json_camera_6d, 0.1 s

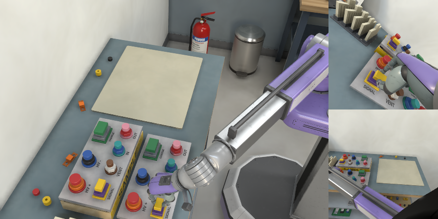R -16 297 1111, -2 68 73, -97 -20 16, 2, tips 16 32 122, 16 65 122, 7 33 70, -8 29 64, -17 31 56. Base. Camera 1086, 1 -69 -72
{"arm": {"position": [-0.016, 0.297, 1.111], "rotation": [-0.253, 0.701, -0.667, -0.967, -0.199, 0.158], "gripper": 0.002, "thumb": [0.016, 0.032, 0.122], "index": [0.016, 0.065, 0.122], "middle": [0.007, 0.033, 0.070], "ring": [-0.008, 0.029, 0.064], "little": [-0.017, 0.031, 0.056]}, "base": [0.000, 0.000, 0.000]}

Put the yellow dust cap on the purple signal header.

{"arm": {"position": [-0.017, 0.297, 1.112], "rotation": [-0.253, 0.701, -0.666, -0.967, -0.199, 0.158], "gripper": 0.000, "thumb": [0.016, 0.037, 0.120], "index": [0.016, 0.059, 0.121], "middle": [0.007, 0.033, 0.070], "ring": [-0.008, 0.029, 0.063], "little": [-0.016, 0.031, 0.057]}, "base": [0.000, 0.000, 0.000]}
